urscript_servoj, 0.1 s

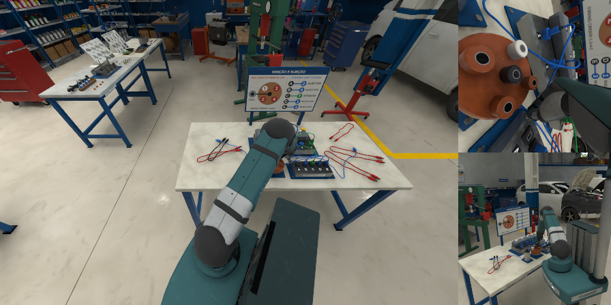R joints 101 56 83 3 -53, -85 -659 859, -51 -9 -86, 49 -85 -20, 0, tips 16 39 126, 17 54 126, 7 45 63. Torso joints 673. Base. Head -65 46. Camera -26 100 1626, 29 -62 -72, -90 -43 0
servoj([1.7613, 0.9843, 1.4572, 0.0579, -0.9279])
rq_move(255)
set_thumb([0.016, 0.039, 0.126])
set_index([0.017, 0.054, 0.126])
set_middle([0.007, 0.045, 0.063])
set_torso([0.673])
set_base([0.000, 0.000, 0.0000])
set_head([-1.1299, 0.8096])

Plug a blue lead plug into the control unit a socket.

servoj([1.7574, 1.0057, 1.4426, 0.0490, -0.9250])
set_thumb([0.016, 0.057, 0.120])
set_index([0.019, 0.038, 0.120])
